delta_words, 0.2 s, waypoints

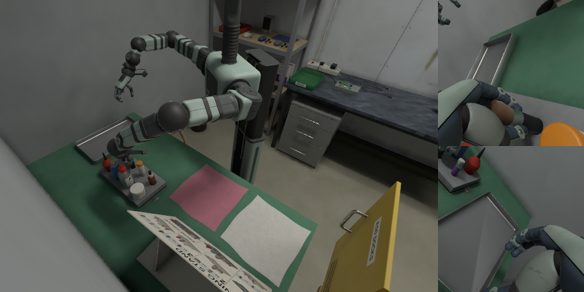R -468 613 1006, 0 100 0, -63 0 -78, 54, tips 13 6 104, 20 73 105, 6 73 105, -9 33 56. L -369 730 657, 1 100 -1, 37 -1 -93, 12, tips 11 -29 103, 20 -55 105, 4 -52 104, -8 -36 46. Base. Camera 801, 3 68 73, 100 -4 0

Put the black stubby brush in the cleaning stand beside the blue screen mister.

R near 1 tipaway 0 open 1t500498500i500500500m500501500r500500500 L down 6 near 1 close 12t502480492i498513495m500509496r500500500 B501499500
